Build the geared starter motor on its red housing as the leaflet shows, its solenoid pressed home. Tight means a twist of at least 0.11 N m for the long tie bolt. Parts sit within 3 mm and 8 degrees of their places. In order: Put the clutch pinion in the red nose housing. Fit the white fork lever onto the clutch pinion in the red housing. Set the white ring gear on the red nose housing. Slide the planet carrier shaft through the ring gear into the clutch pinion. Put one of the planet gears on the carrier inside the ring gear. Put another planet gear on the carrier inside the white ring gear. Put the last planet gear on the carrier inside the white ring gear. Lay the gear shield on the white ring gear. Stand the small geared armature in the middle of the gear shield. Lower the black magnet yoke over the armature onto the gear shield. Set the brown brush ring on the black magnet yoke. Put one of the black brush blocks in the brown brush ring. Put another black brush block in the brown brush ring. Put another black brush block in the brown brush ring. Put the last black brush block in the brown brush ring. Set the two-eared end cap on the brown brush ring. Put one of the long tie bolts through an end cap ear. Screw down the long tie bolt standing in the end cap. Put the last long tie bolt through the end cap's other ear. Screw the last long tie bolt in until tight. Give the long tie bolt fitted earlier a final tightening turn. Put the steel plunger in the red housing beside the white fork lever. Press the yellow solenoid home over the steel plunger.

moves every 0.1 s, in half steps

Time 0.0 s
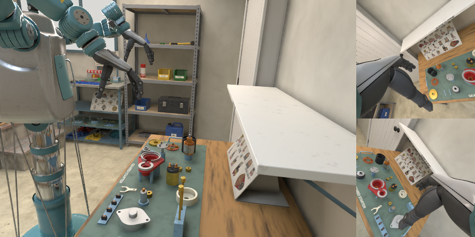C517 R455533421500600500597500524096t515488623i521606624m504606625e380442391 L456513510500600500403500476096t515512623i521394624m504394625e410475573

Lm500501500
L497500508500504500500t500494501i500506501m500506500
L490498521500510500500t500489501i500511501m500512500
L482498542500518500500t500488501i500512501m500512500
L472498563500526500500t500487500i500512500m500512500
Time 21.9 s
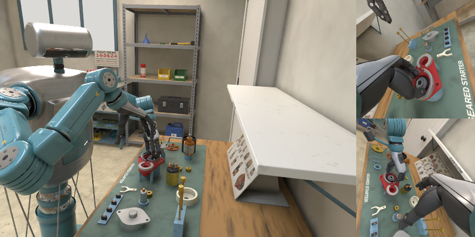C517 R466570426500600500581500559096t515488623i521606624m504606625e418563359 L475606467500600499450501586041t515480624i521424625m504424625e455579558

Ri497500500m500467494 Lt500511501m500495502
Ri495500500m501445473 Lt500511501
Ri495500500m502449457 Lt501511501
Rm502472461 Lt500512501
Rm501491478
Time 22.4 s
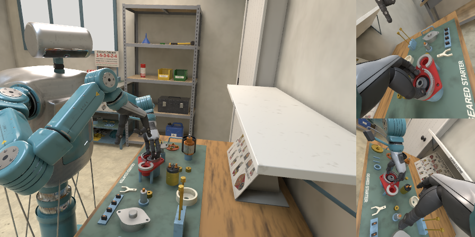C517 R466570426500600500581500559072t515488623i516605624m506545586e418563359 L475606467500600498450501586041t515481624i521424626m504424625e455579558

Rm501497491
Rm500499494
Rm500500496 Lt501512500
Lt501513500
Li500496500
Lm500496502
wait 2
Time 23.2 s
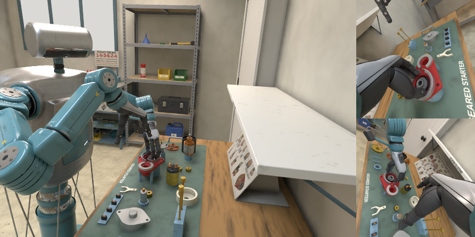C517 R466570426500600500581500559072t515488623i515605624m506543575e418563359 L475605467500600498450502586042t515482624i521424625m504425626e455579558

L497508503
Lm500496501
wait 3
Lm500496500
R499502501500498500500t500504501i500491502 L497502503
R497512503500492500500t500509502i500485502 L499486504
R493524504500486500500t500511501i500484501 L508472511i500498500
R487540507500476500500t500513500i500488500 L535470530500496500500t500494500i500504500m500503500
R486554508500468500500t500510500i500489500 L560476548500494500500t501478497i500511498m500508498
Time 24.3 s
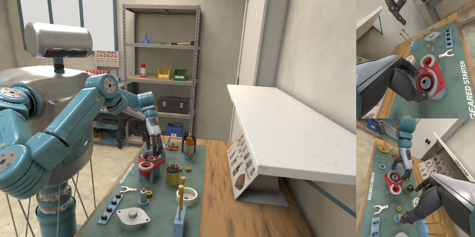C517 R464575427500600500574500567051t515500625i515588625m506543575e415566358 L478601470500600499449501586054t516490625i521422625m504421626e456576560

R484560510500464500500t500511500i500488500 L577484559t499498500i500501500m500502500
R483562511500462500500t500512500i500489500 L584486566500496500500t499501500i500499500m500500499
R483562511500462500500t500511500i500495500 L587486569501494499500t499505501m500498501
R483562511500462500500t500510500i500496500 L587488569503492500500
R484562510500462500500t500505499i500491498m500500499 L585488568503494500500
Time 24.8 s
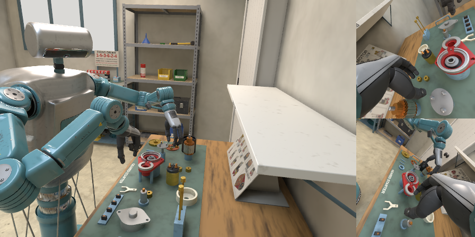C517 R460591430500600500548500588028t515516625i515575626m506543575e410574358 L500597487499600500445500583043t515483625i521425625m504424626e455571568

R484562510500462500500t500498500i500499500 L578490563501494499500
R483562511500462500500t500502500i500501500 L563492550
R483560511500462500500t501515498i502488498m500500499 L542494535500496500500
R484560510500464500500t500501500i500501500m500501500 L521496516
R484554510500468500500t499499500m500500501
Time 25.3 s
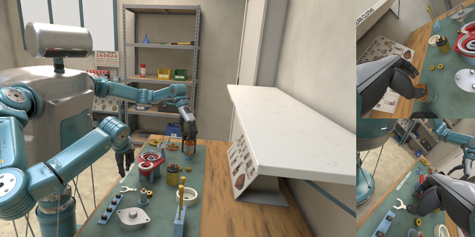C517 R456607432500600500515499599014t516525624i516566624m506543573e407581360 L514595498499600500442500581043t515482625i521425625m504424626e455568569

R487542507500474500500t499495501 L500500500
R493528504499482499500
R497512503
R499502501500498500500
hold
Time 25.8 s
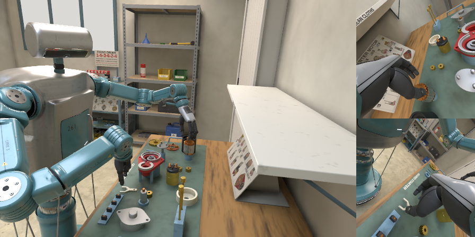C517 R454614434501600500501500600023t515520625i516573625m506543574e407584362 L514595498500600500442500581043t515482625i521425625m504424626e455568569

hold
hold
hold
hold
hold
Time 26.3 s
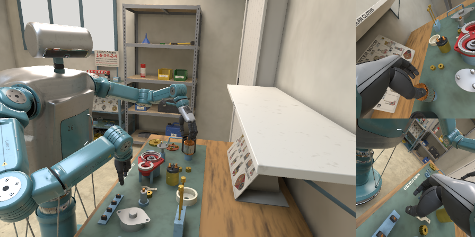C517 R454614434500600500501500600023t515520625i516573625m506543574e407584362 L514595498500600500442500581043t515482625i521425625m504424626e455568569

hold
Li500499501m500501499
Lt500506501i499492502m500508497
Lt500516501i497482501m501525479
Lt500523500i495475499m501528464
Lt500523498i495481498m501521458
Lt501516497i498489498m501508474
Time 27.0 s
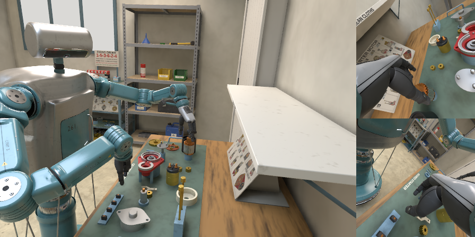C517 R454614434500600500502500600023t515520625i516573625m506543574e407584362 L514595498500600500442500581063t515504625i517399625m505454590e455568569

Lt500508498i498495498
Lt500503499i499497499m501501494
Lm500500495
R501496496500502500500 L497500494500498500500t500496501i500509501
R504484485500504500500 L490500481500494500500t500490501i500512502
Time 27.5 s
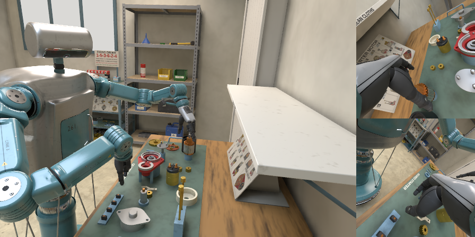C517 R454613433500600500502500600023t515520625i516573625m506543574e407583362 L514595498500600500441500581069t515511623i515397624m506456575e455568569

R507468470500508500500 L479500462500488500500t500485501i500511501e506498489
R512450455500514500500 L466500439501480499500t500487500i500511500
R515436444499518501500 L454500422501474499500t500488500i500512500
R516430437499520501500 L449500410500472500500t500487500i500512500
R518426435500520500500 L449500407500472500500t500497500i500503500
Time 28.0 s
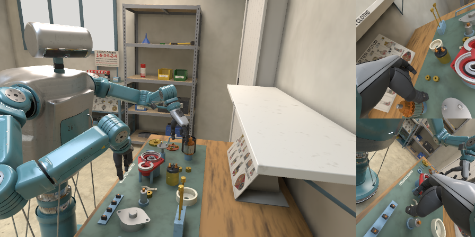C517 R457600421500600500515500599023t515520625i516573625m506543574e404576356 L504595482500600501427499569039t515491624i515417625m506456575e458569561

R516426434500520500500 L446500407500472500500t500492500i500506500m500500499
R516426434500520500500 L445500406500472500500t500501500i500502500m501500500
R518426435500520500500 L446500407500472500500t500497500i500505500
R516428437500520500500 L448500406499472499500t500497500i500503500
R516430439499518501500 L448500406499472499500t500496500e504496395
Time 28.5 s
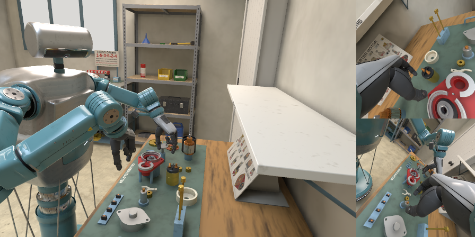C517 R462581404500600500533500595023t515520625i515573625m506543574e402565350 L490595457500600501412500548032t515486624i515423625m507456574e462571538

R515440446499516501500 L448506409500470500500t500499500i500502500m499500500e497494394
R512456461500512500500 L450518412500470500500t500489499i501512498m499500498e485500395
R505472476500508500500 L457540424500474500500t500499500i500501500m499500500e480504413
R502488490 L470570449500480500500t500499500i500497500e487500449
R501498499 L483582474500484500500t500503500m500500501e496494479
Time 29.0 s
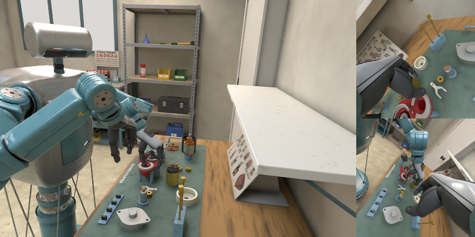C517 R464570395499600500541500591023t515520625i515573625m506543574e402560349 L479604437500600501403500526024t515481624i516426625m506456574e459570515

L494568491499490501500e500492494
L499544499t500501500e501494501
L500520500e503498503
hold
L500500500500500500500
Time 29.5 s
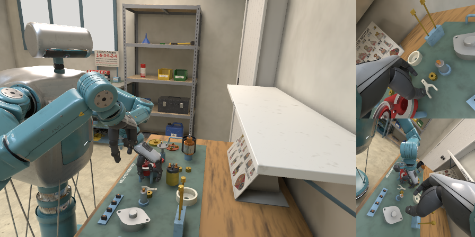C517 R464570395499600500541500591023t515520625i515573625m506543574e402560349 L478614435500600501402500521027t515482624i515424625m506456574e460569514

hold
hold
hold
L503500500500494500500
L506500500500488500500e500488492
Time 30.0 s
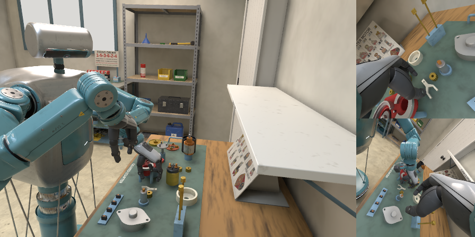C517 R464570395499600500541500591023t515520625i515573625m506543574e402560349 L478614435500600500402500518027t515483624i515424625m506456574e459569514

L507498499499480499500e502478484
L510498499499476499500
L508500500500478500500
L506500500500484500500
L503498500
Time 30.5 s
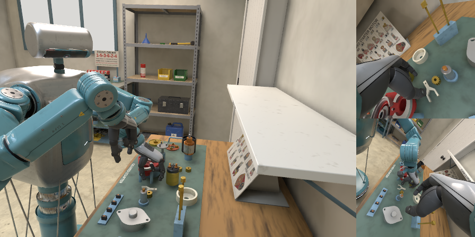C517 R464570395499600500541500591023t515520625i515573625m506543574e402560349 L480614435500600500400500501028t515483624i515424625m506456574e459567509

hold
hold
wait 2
L500518500
L501534499
L501544499
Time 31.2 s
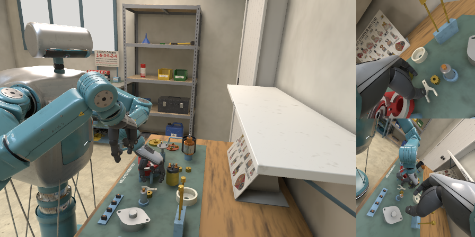C517 R464570395499600500541500591023t515520625i515573625m506543574e402560349 L480617435500600500400500501028t515483624i515424625m506456574e458569509

L500544500
L500536500499500501500e496512501
L500524500
L501512501
L500506500
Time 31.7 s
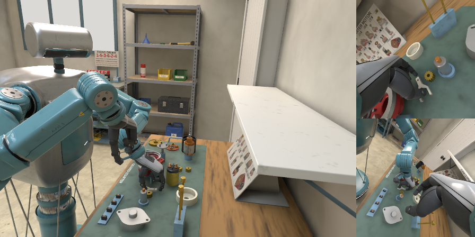C517 R464570395499600500541500591023t515520625i515573625m506543574e402560349 L481625435500600499400500501027t515483624i515424625m506456574e457572509

hold
Lt500497500i499502500
Lt500495500i500504500
hold
Lt500495500i500504500
Lt500496500i500504500
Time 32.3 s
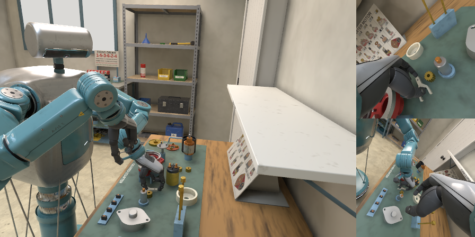C517 R464570395499600500541500591023t515520625i515573625m506543574e402560349 L481625435500600499400500501022t515478624i515427625m506456574e457572509

Lt500496500i500504500
Lt500496500i500504500
Lt500495500i500505500
Lt500498500i500502500
Lt500498499i500503499m500500498
Lt500496499i500505499m500500497
hold
Lm500500498
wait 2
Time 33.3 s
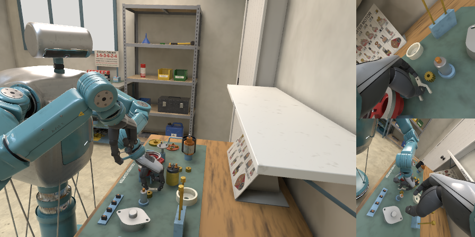C517 R464570395499600500541500591023t515520625i515573625m506543574e402560349 L481625435500600499400500501018t515476624i515429625m506456571e457572509

L499484501
L499464501
L500434500500502500500
L500414500500506500500e520442503
L500398500500508500500e525408503
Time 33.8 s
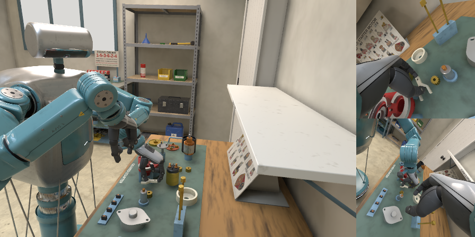C517 R464570395499600500541500591023t515520625i515573625m506543574e402560349 L480613435500600499400500503018t515476624i515429625m506456570e459565510

L501390501501508501500e521396505
L500388500501508501500e513396504
L500388500500510500500e506398506
L500386500500512500500e500400511
L499390504500516500500e495404518
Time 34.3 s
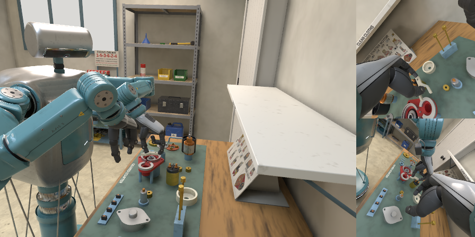C517 R464570395499600500541500591023t515520625i515573625m506543574e402560349 L481583435500600500401500512018t515476624i515429625m506456570e463538512

L498414510500526500500e498428530
L496442515500534500500
L495470518501538501500
L495488518500538500500
L494500520500538500500
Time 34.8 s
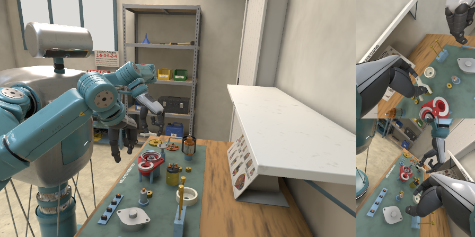C517 R464570395499600500541500591023t515520625i515573625m506543574e402560349 L479569439500600500408500540018t515476624i515429625m506456570e464529522

L494502520500540500500
L494500520501540501500
L494500520500538500500
L494500520500538500500
L495502521499538501500
